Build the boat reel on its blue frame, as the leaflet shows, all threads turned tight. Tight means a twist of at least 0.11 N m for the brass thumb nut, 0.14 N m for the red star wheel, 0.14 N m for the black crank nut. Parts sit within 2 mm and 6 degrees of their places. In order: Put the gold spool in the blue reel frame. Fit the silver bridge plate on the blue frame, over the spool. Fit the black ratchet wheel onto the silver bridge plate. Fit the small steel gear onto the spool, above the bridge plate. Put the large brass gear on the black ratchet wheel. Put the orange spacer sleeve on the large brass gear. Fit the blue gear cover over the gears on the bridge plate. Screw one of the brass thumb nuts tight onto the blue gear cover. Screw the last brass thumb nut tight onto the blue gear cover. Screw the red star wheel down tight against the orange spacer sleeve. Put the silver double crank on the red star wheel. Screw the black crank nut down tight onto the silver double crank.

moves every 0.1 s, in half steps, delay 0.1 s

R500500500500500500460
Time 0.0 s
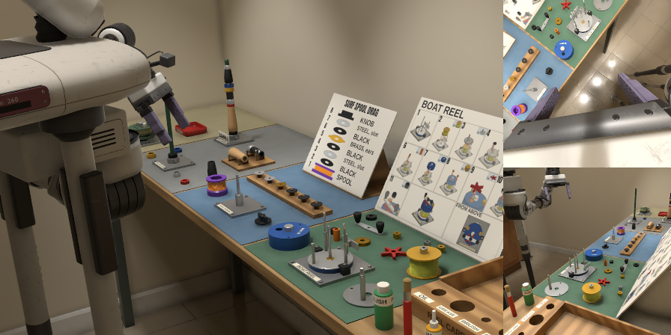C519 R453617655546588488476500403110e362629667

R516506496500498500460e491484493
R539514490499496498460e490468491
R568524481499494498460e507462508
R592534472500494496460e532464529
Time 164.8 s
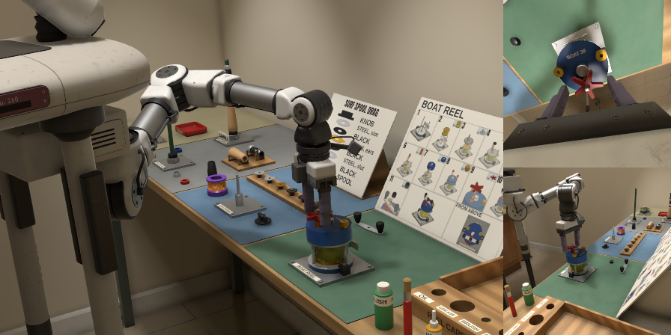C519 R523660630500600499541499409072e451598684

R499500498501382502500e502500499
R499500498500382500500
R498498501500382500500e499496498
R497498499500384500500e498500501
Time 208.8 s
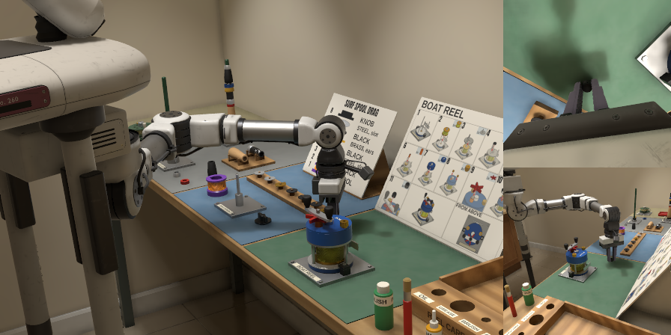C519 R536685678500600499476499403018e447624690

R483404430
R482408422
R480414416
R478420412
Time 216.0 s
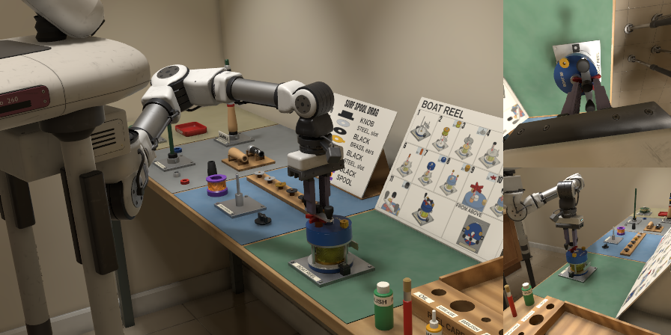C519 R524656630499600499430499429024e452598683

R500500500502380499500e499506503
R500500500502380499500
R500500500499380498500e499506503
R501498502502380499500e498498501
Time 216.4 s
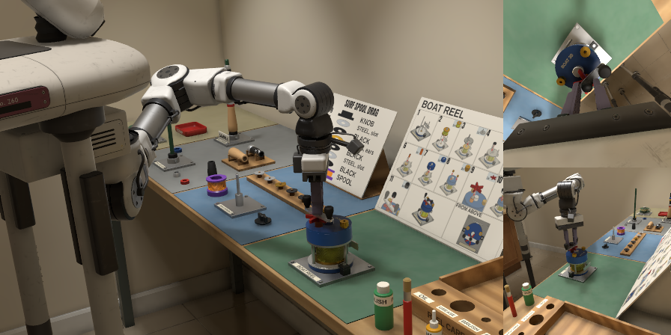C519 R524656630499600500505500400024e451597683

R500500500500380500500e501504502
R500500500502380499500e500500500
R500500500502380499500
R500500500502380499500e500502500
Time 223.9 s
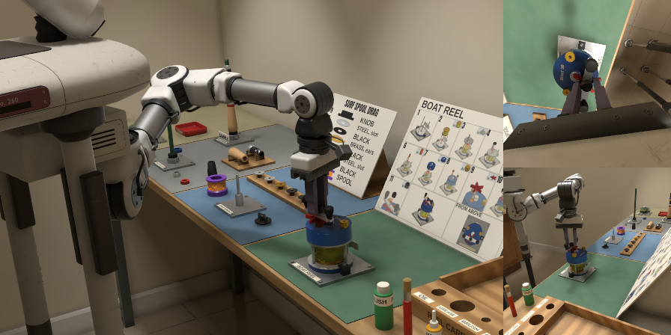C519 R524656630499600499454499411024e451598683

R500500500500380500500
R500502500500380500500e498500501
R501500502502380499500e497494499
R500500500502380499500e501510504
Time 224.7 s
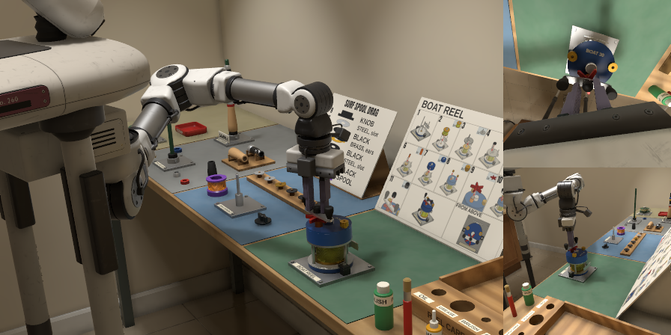C519 R524656630499600500592501460024e451598683

R500500500500382500500e499494498
R501500502502380499500e499496498
R500500500502406499500
R500498500500448500500
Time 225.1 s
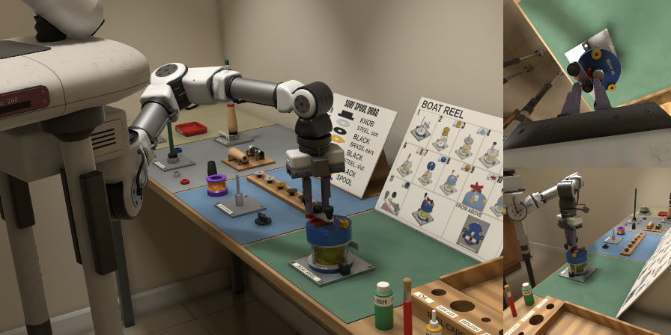C519 R524656630499600499595501530024e451597683

hold
R500500500
R500502500500502500476
hold
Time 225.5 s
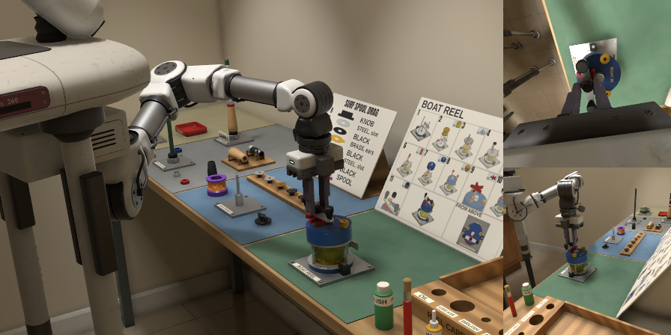C519 R524656630499600499586501551024e451596683

hold
hold
hold
hold
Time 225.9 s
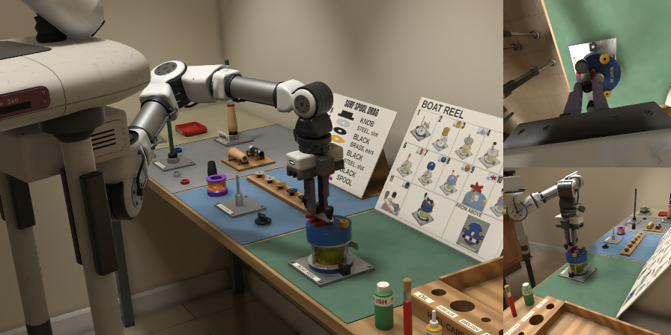C519 R524656630499600499586501550018e451596683

R500500500500524500500
R500500500500568500500
R499500498500604500500
R499500498498616501500e511546513
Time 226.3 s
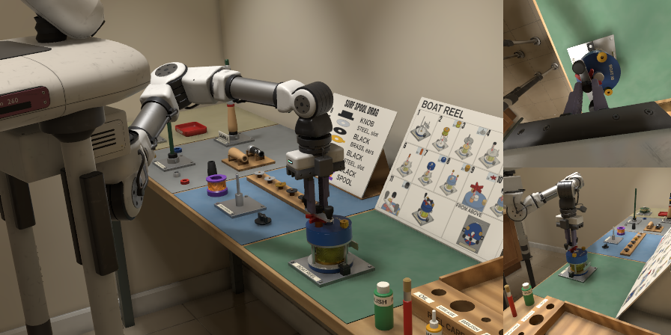C519 R524656630499600500594501533018e451597683

R497500499498618501500
R497500499498620501500
R497500499498620501500
R497500499499620503500e512538504
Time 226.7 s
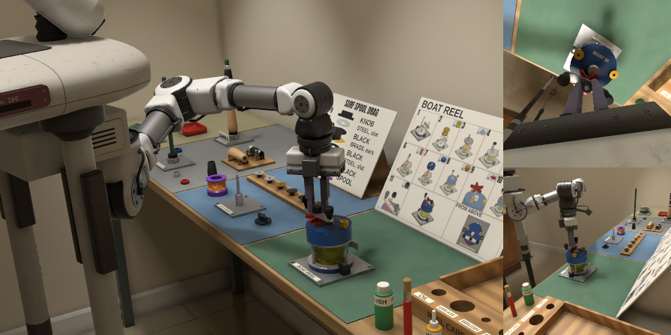C519 R524656630500600500589500455018e453605685

R497500499499620503500
R496500500499620503500e504512500
R496500500498620501500e498500501
R496500500498620501500
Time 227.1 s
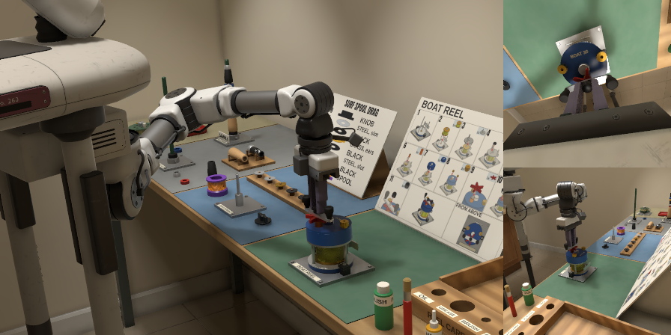C519 R524656630500600499528500404018e455611686

R494500500499620503500e498500501
R494500502499620503500e499494498
R494500502499620503500
R494500502499620503500e500500500
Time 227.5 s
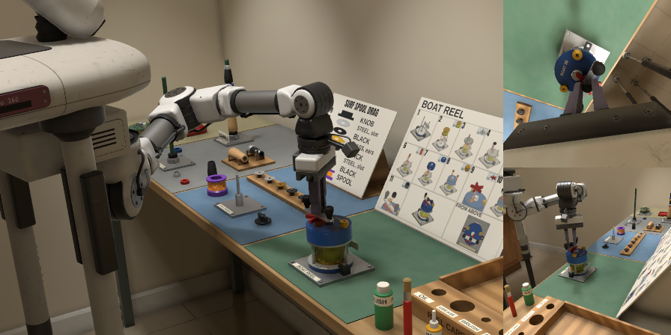C519 R524656630500600499449499414018e454611686

R495500504501620502500e499494498
R497500503501620502500
R497500503501620502500e500500500
R497500503501618502500e498496501
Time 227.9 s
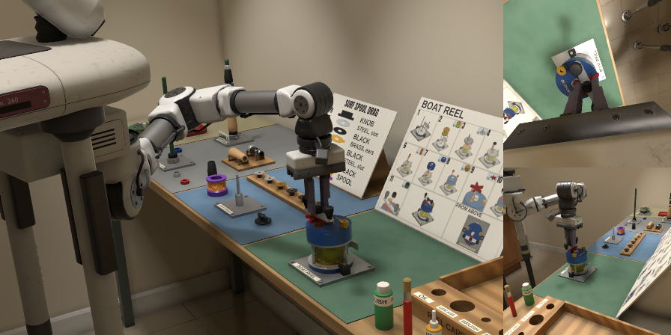C519 R524656630500600499402500479018e454612686

R498500505501618502500
R498500505501620502500e498498501
R500500504501620502500e499490498
R500500504501620502500
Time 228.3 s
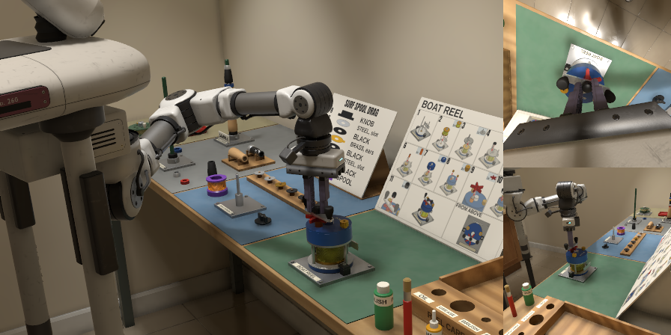C519 R524656630500600499418500557018e455612686

R500500504501620502500e500498500
R501500502500620500500e498496501
R501500502500618500500
R501500502500618500500
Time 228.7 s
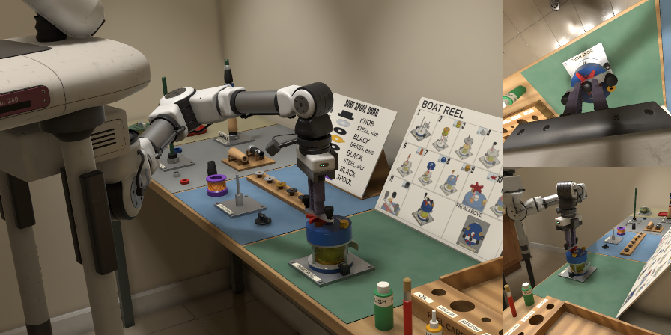C519 R524656630499600499486501599018e454611686

R501500502500594500500
R500500500500552500500
hold
hold
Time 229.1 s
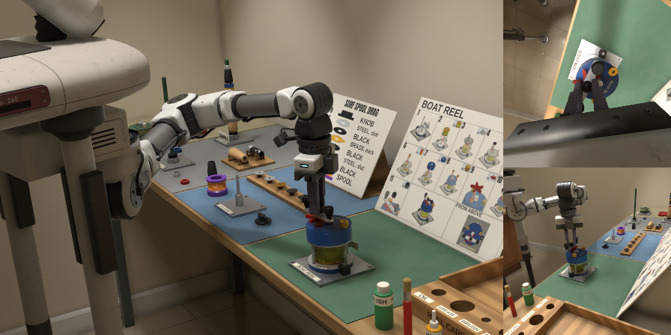C519 R524656630499600500547500588018e455615686

R500500500
R500500500500500500510
R500500500500500500506
hold
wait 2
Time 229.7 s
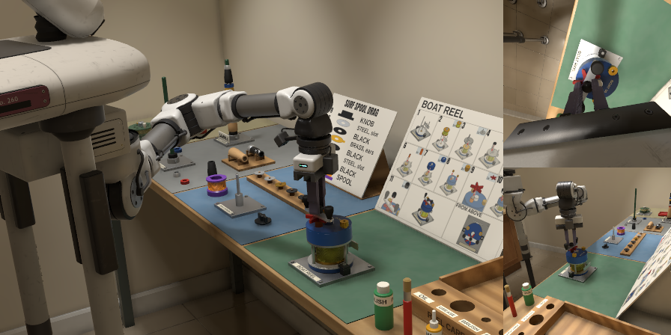C519 R524656630499600500548500588028e456615686

hold
R500500500500492500500
R500500500500454500500
R500500500500414500500
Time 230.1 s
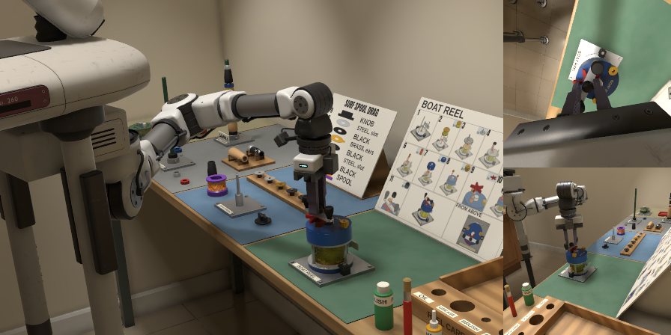C519 R524656630499600500544500590024e455614686

R500500500500388500500
R500500500500382500500
R501500502502380499500
R500500500502382499500e489458493
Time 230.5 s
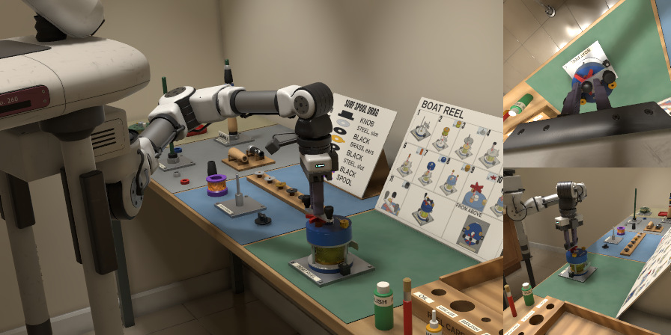C519 R524656630499600499481500598024e454610686

R500500500500382500500
R500498500500382500500
R500498500500382500500
R500500500502382499500
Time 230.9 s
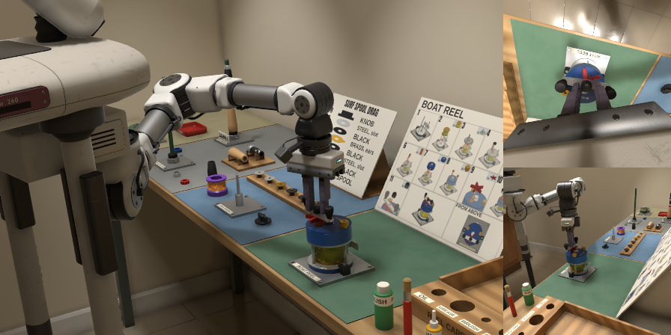C519 R524656630499600499416499554024e452602684

R500500500502382499500e495486498
R498500501502382499500
R500500500499382498500e497506503
R500500500502380499500e499504503
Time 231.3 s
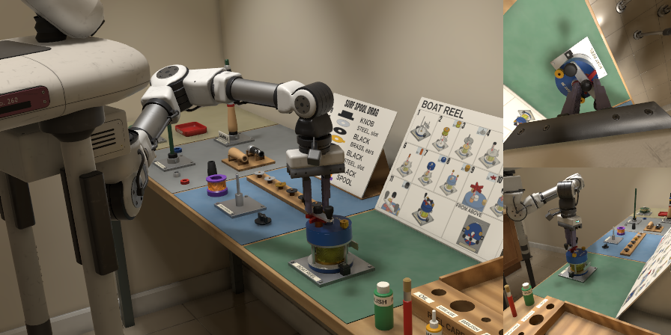C519 R524656630499600500403499476024e451598683

R500500500500380500500e500502500
R500500500502382499500e500500500
R500500500502382499500
R500500500502382499500e501504502
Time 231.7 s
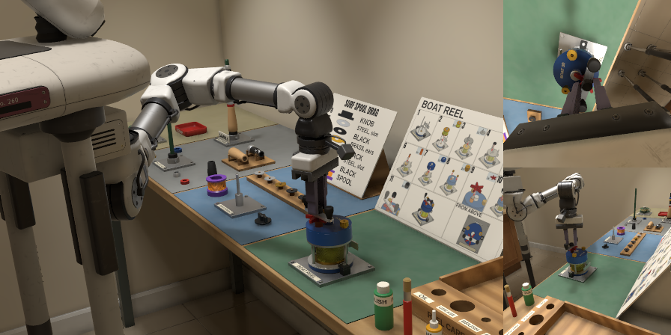C519 R524656630499600499451499413024e451598683

R501500502500382500500e498500501
R500500500499382498500e500512504
R500500500502380499500e500498500
R499500498502380499500e499494498
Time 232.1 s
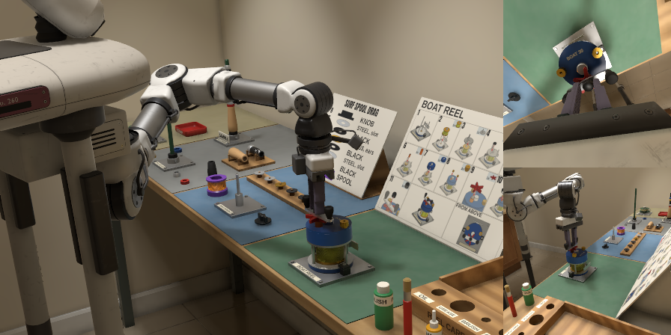C519 R524656630499600499529499404024e451598683

R500500500502382499500e502500499
R500500500502382499500e500500500
R500500500500382500500e503510503
R500500500500382500500
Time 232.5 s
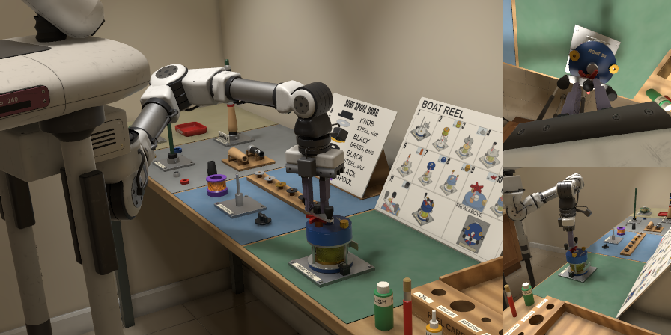C519 R523656630499600500590500456024e451598683

R500498500500382500500e495478493
R500500500502388499500
R500500500500426500500
R500500500500468500500
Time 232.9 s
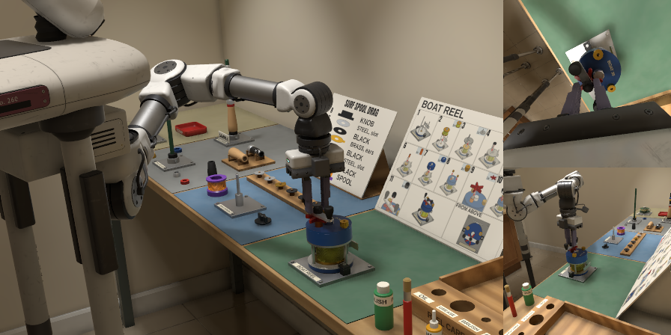C519 R524656630499600499594501534024e450594682

R500500500
R500500500500500500476
hold
hold
hold
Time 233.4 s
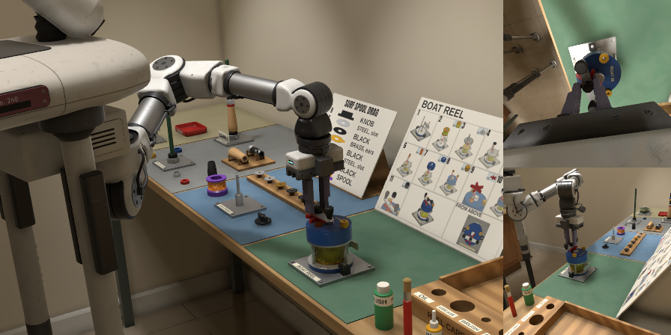C519 R524656630499600499588501547024e450592682

hold
hold
R499500498500508500500
R499500498500546500500
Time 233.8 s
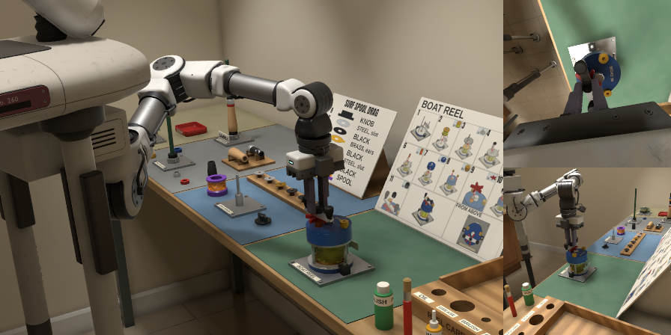C519 R524656630499600499589501547018e450592682

R499500498500588500500
R499500498500614500500e509544514
R497500499498620501500
R497500499498620501500
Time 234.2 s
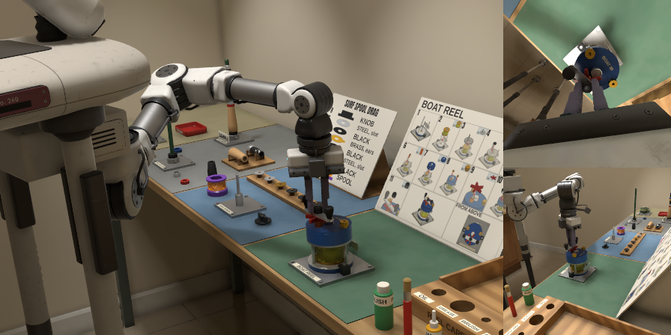C519 R524656630500600500598500480018e451600684

R497500497499620503500e509544512
R495500498499620503500
R495500498499620503500
R495500498499620503500
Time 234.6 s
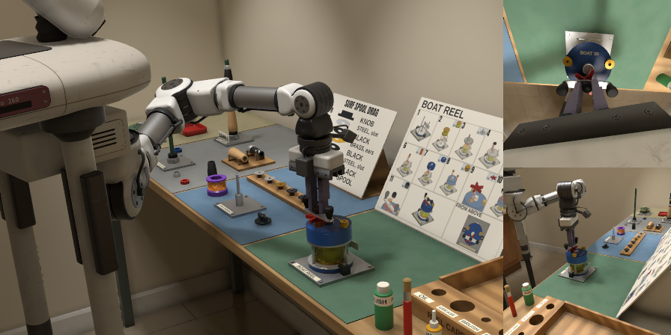C519 R524656630500600500561500421018e453606685

R493500498499620503500
R494500500499620503500e503518503
R494500500499620503500e500502500
R494500500499620503500
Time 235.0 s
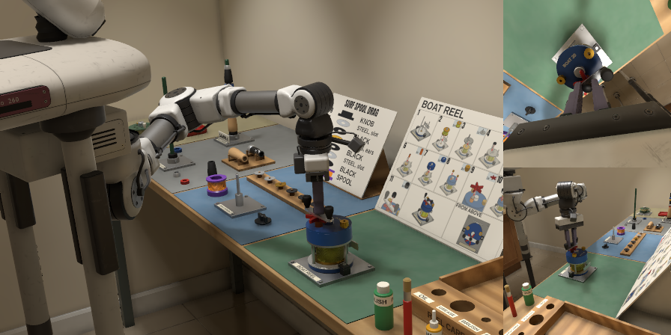C519 R524656630500600499474499403018e454611686

R492500503499620503500e498502501
R492500503499620503500e498500501
R493500505501620502500e500504500
R495500504501620502500e500500500
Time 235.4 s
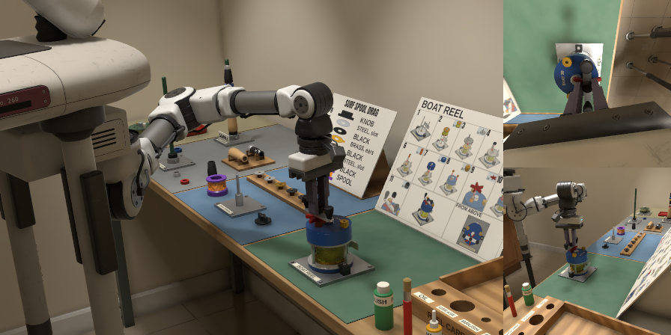C519 R524656630500600499417500444018e454611686

R495500504501620502500e499492498
R496500506501618502500
R496500506501618502500e498500501
R498500505501620502500e501492497
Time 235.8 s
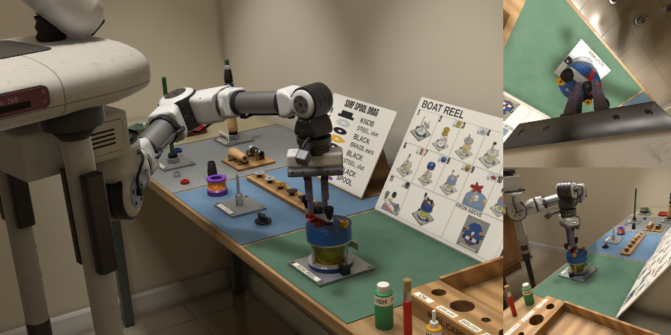C519 R524656630500600498402500521018e454612686

R498500505501620502500
R500500504501620502500e502498499
R500500504501620502500e500496500
R500500504500620500500
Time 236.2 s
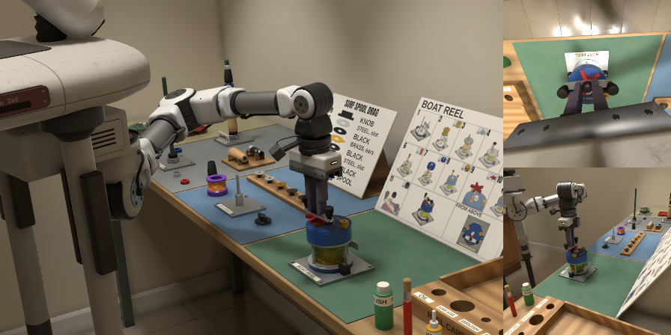C519 R523656630499600499448501586018e454612686

R501500504500618500500
R501500502500618500500
R501500502500610500500
R501500502500574500500
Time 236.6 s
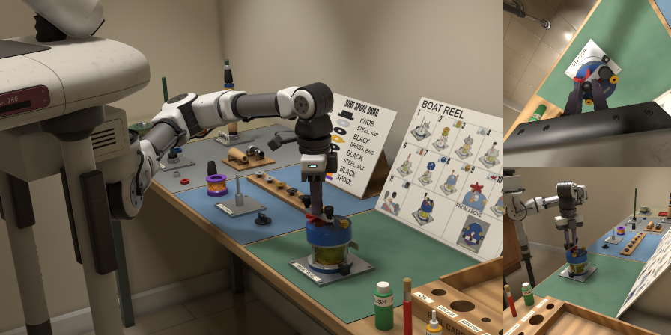C519 R523656630499600500526501596018e455615686

hold
R500500500500506500500
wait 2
R500500500500500500510
R500500500500500500506
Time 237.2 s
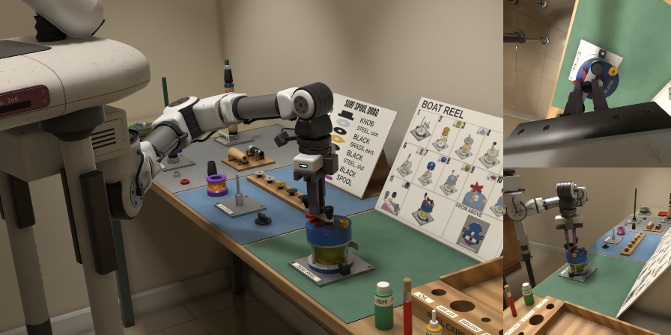C519 R523657630499600500548501588018e456617686

hold
hold
hold
hold
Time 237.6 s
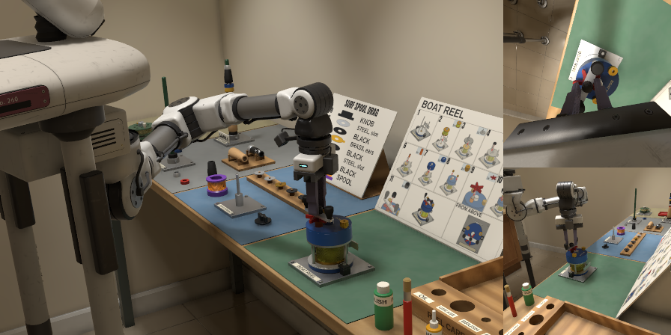C519 R523657630499600500548501588024e456617686

R500500500500476500500
R500500500500434500500
R500500500500400500500
R500500500502388499500
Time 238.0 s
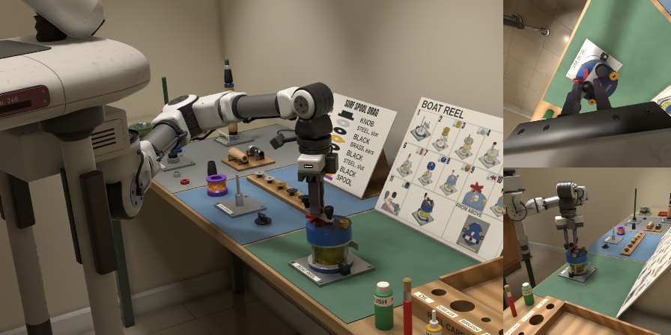C519 R523657630499600500522501598024e456616686

R500500500502386499500
R500500500502386499500
R500498500499386498500
R500498500500386500500e488464496
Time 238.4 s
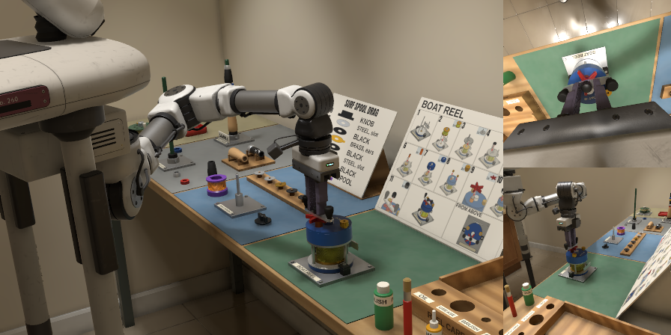C519 R524657630499600500447499585024e454610686

R500500500500386500500
R501500502502386499500
R500500500502386499500
R500500500502386499500
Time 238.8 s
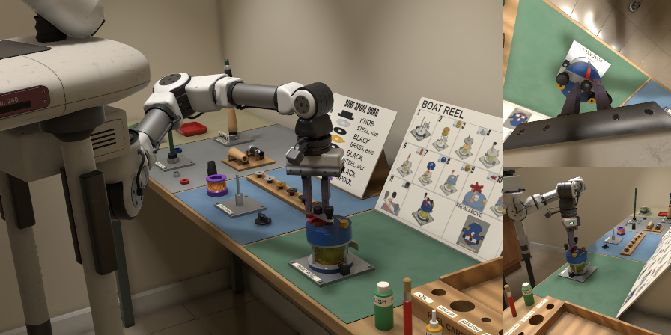C519 R524657630499600499403499522024e452603685

R500500500500386500500e494482496
R499500503500386500500e494494500
R500500500499386498500e496500501
R500500500502386499500e500500500
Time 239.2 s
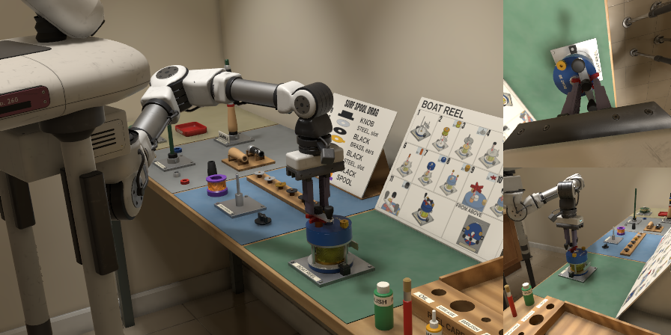C519 R523657630499600499415498447024e451598684

R499500498502386499500
R500500500502386499500e500502500
R500498500502386499500e500500500
R500500500500386500500e501506502
